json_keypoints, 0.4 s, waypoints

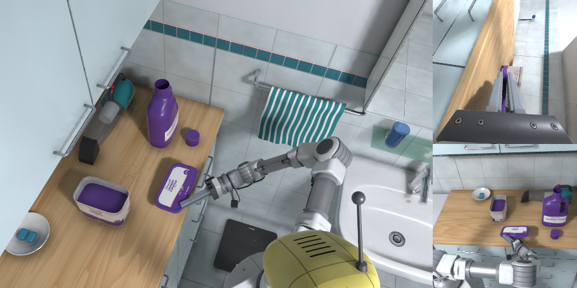R 431 100 73, 4 97 -25, 5 24 97, 8. Camera -150 408 1388, 47 -33 -82, -47 -88 8
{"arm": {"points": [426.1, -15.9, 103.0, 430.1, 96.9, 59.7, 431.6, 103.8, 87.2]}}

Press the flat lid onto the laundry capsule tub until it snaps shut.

{"arm": {"points": [425.3, 68.9, 243.7, 447.6, 148.4, 156.2, 452.2, 161.0, 171.0]}}
